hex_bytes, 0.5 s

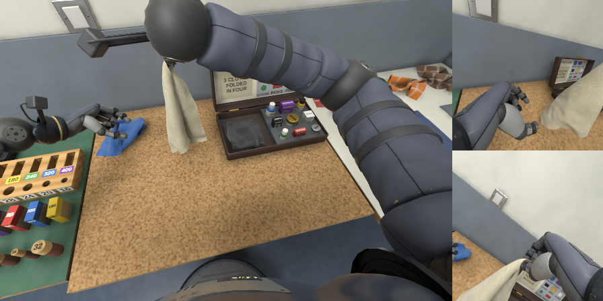R -121 238 408, -12 91 40, -27 -42 87, 0, tips 16 40 123, 17 54 124, 7 45 63, -10 43 56, -22 42 51. L -292 427 382, 76 64 9, 12 0 -99, 27, tips 15 -17 124, 15 -76 125, 6 -44 74, -10 -41 66, -21 -39 59. Base. Head -8 55. Camera 624, 0 82 58, 100 0 0

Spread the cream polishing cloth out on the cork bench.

7FD7F580180182F798FFF8008008008008008008008008008008008008008008008067F480B7EA801812B5E800800800800800800800800800800800800800800800800800800800800
